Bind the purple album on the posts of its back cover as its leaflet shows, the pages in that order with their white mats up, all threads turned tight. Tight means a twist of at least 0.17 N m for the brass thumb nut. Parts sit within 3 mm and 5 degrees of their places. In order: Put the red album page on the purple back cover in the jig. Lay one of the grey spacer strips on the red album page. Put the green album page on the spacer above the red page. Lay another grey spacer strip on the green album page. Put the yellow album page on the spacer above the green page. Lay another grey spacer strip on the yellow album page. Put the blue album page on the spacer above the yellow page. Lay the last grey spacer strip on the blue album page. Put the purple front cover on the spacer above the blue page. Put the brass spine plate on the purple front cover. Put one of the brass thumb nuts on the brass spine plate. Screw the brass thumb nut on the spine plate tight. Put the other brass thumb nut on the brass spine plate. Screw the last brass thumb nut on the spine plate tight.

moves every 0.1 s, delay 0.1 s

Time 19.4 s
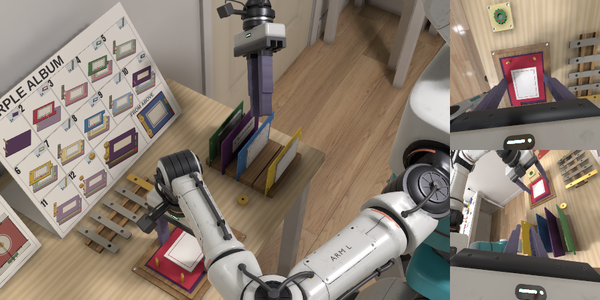C551 R519728463502562422453570554024e590682535 L481766406500600500417500556099e515691339

hold
R500500500500500500494 L500501500500500500510
L500501500500500500509
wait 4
R499501502501500501500 L499497500
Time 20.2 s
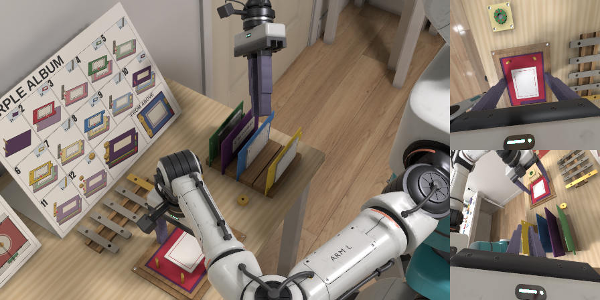C551 R519728463502562422453570554018e590682535 L481766406500600500417500556108e515691339

R499502505504499504500 L498491500
R498504508507497507500 L489487502
R497505511510495510500 L476487505
R495507514512494512500 L464491507
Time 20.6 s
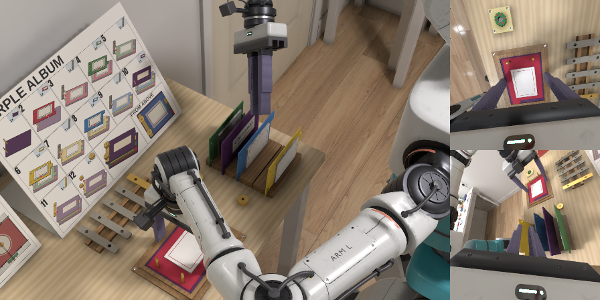C551 R518729466500568427446562557018e591679535 L477762406500600500417500556108e513689342

R494507515512494512500 L456496508
R493506514512495512500 L453499509
R491506514511495513500 L452500509e483493532
R489506513511494514500 L453500508e484492535
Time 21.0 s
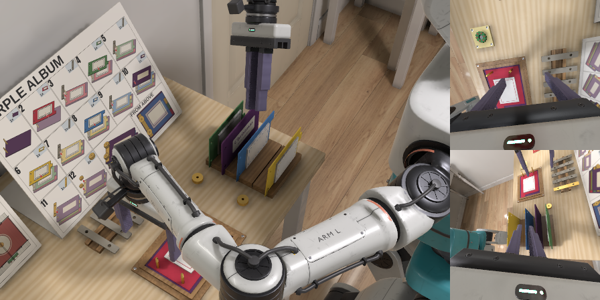C551 R516732472493579439433542561018e592675536 L461760410501600500417501556108e507687351

R488505513511494514500 L452500508
R488505513511495514500e505489501 L457501507
R487505513510495514500e505490501 L467501506
R488504510509495512500 L479500504
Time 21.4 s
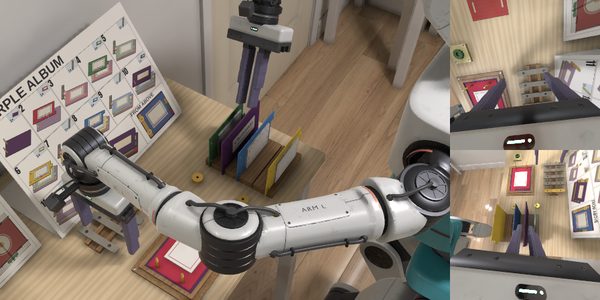C551 R511734477481585452422516560018e595671536 L441761414501600500417501556108e500686369

R490502507507496509500 L490500501
R494501504504498506500
R498501502 L500501500501500501500
hold
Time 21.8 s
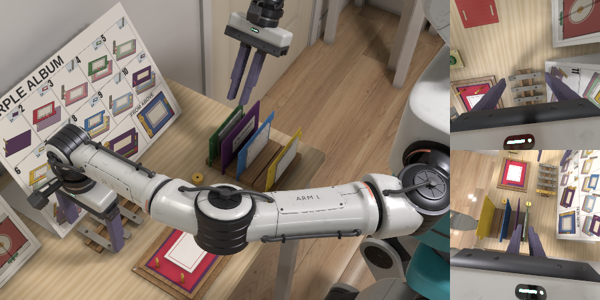C551 R507736481471587459417498556018e596669536 L436761415500600500417500556108e499687375

R499500501500500500500
hold
hold
R500509500 L500505499
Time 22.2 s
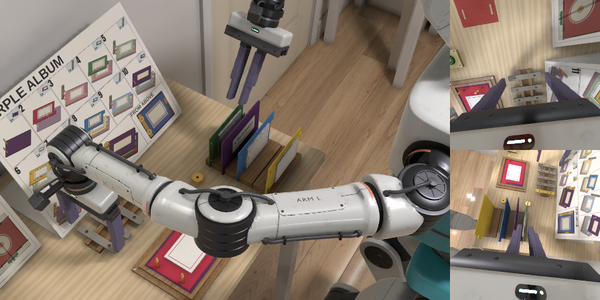C551 R507736481470587460417498556018e596670537 L436761415500600501417499556108e499687374

R499518501 L500510499
R499524501500500501500 L499513500
R499526500 L499512501
R500525500 L500507500
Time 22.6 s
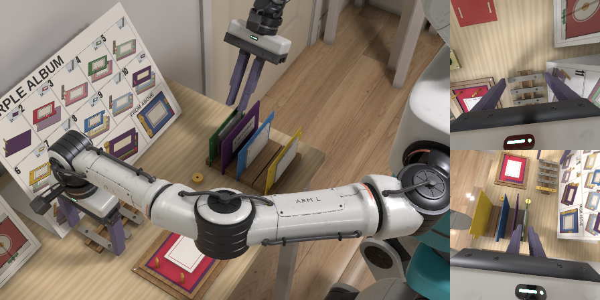C551 R506744482470586460417497556018e595674538 L435765415500600501417500556108e498689374

R500520500
R500511500
R500503500
hold
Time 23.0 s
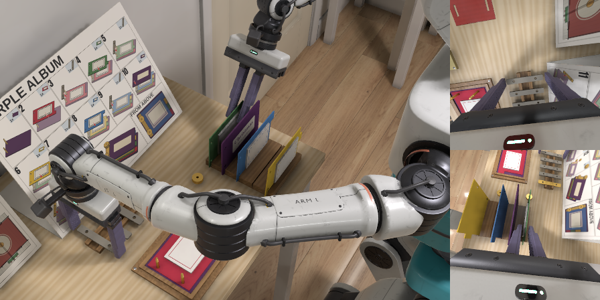C551 R506751482470586460417497556018e594677538 L435766415500600501417500556108e498689374

hold
R500500501500500500482 L500500500500500500482
hold
R500500500
hold
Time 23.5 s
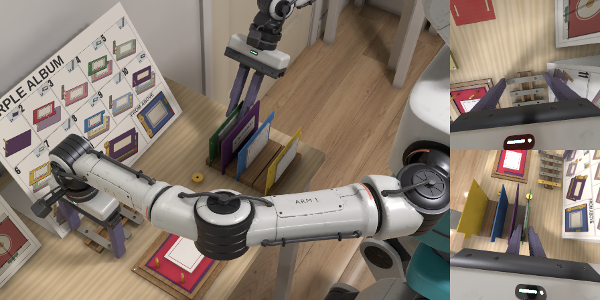C551 R506751482470586460417497556018e594677538 L435766415500600501417499556103e499689374

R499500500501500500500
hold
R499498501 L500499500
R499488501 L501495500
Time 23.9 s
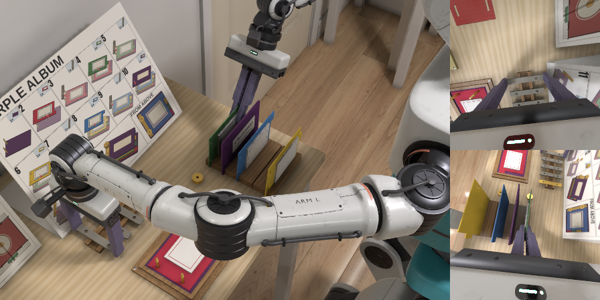C551 R507751481471587460417498555005e594677538 L436766414500600501417499556099e499689374

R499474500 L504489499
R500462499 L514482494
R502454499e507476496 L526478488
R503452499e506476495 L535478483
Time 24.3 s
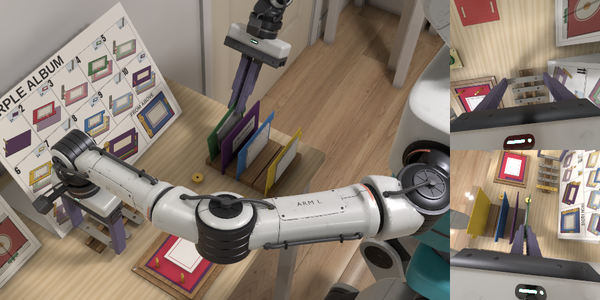C551 R506741482470587460417497555007e595672537 L438762414500600501417499556099e500687370

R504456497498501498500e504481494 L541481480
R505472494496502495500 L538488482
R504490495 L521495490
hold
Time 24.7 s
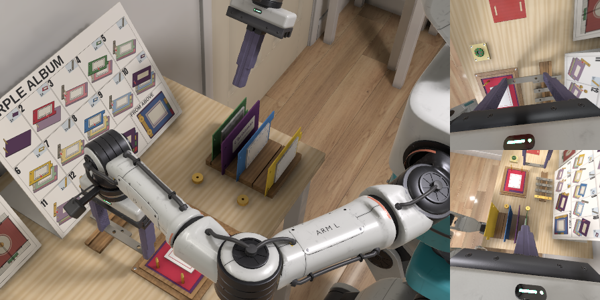C551 R508723480472586458418501557000e597664535 L454753405498600501417498556099e507686351

hold
R500506502500500500518 L510500496500500500500
R500514504501499501500 L521500490
R500522506502499502500 L531499485500500500500
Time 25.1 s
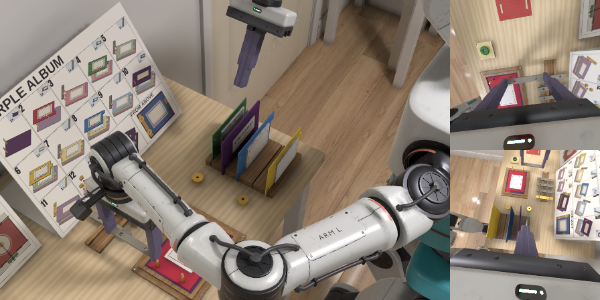C551 R508724480473586458418502557000e597664535 L457753404500600501417499556099e509686349

R500526508502499502500 L536499483
R500523508501499502500 L532500485499500499500
R500517505 L525500489
R500509502 L514500494
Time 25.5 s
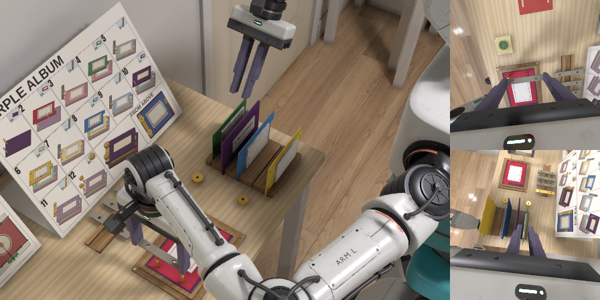C551 R508734483471587459417498555018e598669538 L472753397499600500417499556099e518691335

R500503501
hold
hold
R500508501501500501500 L498505497
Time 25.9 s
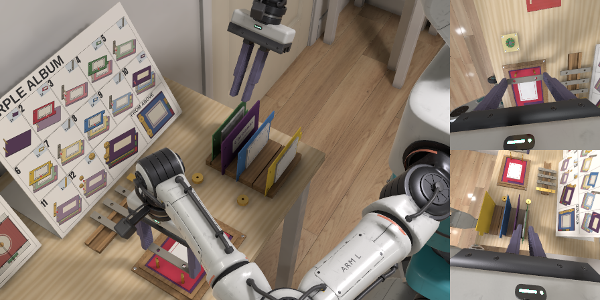C551 R508736484471587459417498555018e598670539 L474753396500600500417500556099e518691335

R499517501 L496511495
R499524501 L497513496
R500527501 L499513499
R500525501500500501500 L500515500
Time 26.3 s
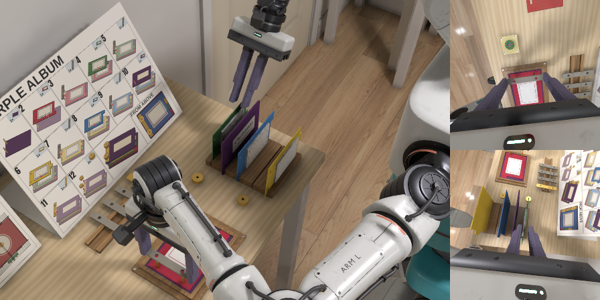C551 R508742484470587460417497555018e597673539 L473757394500600500417500556099e519692335

R500519500 L500518500
R500511500 L499518500
L500515500
R500500500 L500508500
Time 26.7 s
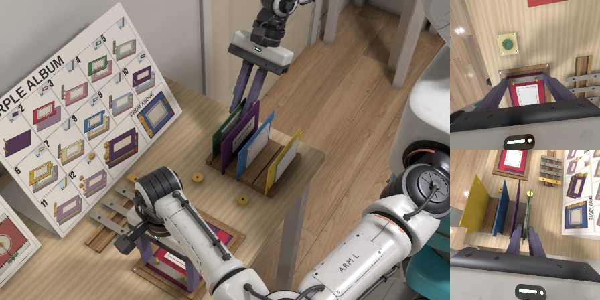C551 R508751484470586460417496555018e596677540 L473764394500600500417500556099e519693335

hold
hold
R500500500500500500482 L500500500500500500515
hold
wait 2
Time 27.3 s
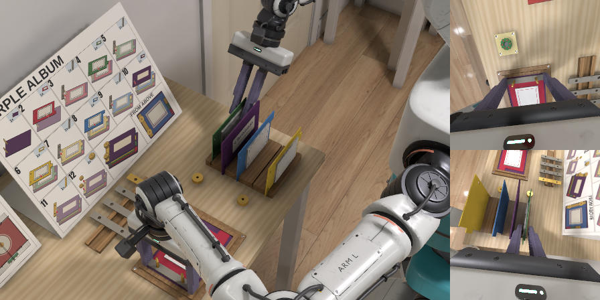C551 R508751484469586460417496555018e596677540 L473766394500600500417500556099e519693335

hold
hold
L500499500
L500492500
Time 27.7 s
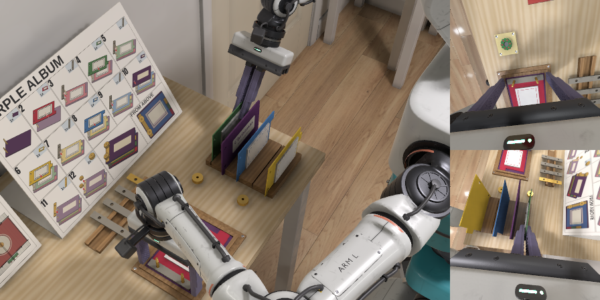C551 R508751484470586460417497555005e596677540 L473766394500600500417500556114e519693335

R499498501 L500483502500501500500
R499489501e501491498 L500474506500503500500
R500478500 L500469511500505500500
R500465500 L501468515500507500500
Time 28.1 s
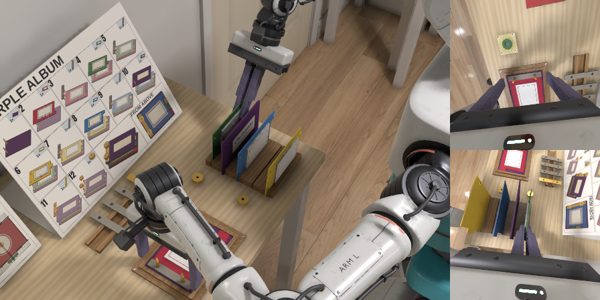C551 R508748484470587460417497555005e597674540 L473757396500600500419500558114e517692336

R502456499 L501469518500509500500e490486513
R502453498 L501470520500510499500
R503456497499500498500 L501470520500509500500
R505468494497502495500 L501471519500509500500
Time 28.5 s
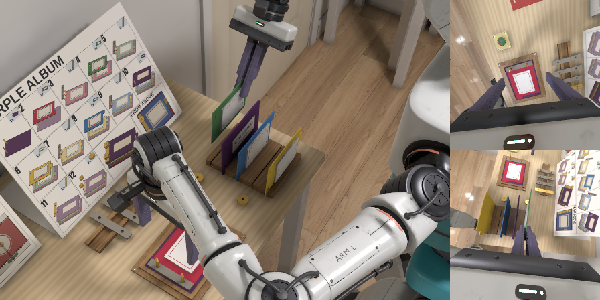C551 R509729484470586460417496556005e599665538 L474744404500600500428500569114e513686342

R507481489494503492500 L501470519500510500500
R509492485491504489500 L501470520500510500500
R511498483490505487500 L501471520500509500500
R511501483489505487500 L501470520500509500500
